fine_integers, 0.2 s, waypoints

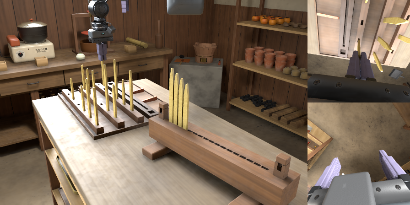R 397 -431 1193, 0 0 -100, 0 -100 0, 94. L 362 373 1064, 0 0 -100, 81 59 0, 6. Base. Camera 20 1610 1376, 9 -92 -39, -100 -9 -1
39661,-43101,119307,-31410,3,-4,9400,36201,37320,106362,14225,27946,-18,599,0,0,0

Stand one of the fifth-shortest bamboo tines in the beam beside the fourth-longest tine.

39659,-43073,119299,-31412,8,2,9400,36493,38551,111062,14235,27986,-43,1,3,11,-6
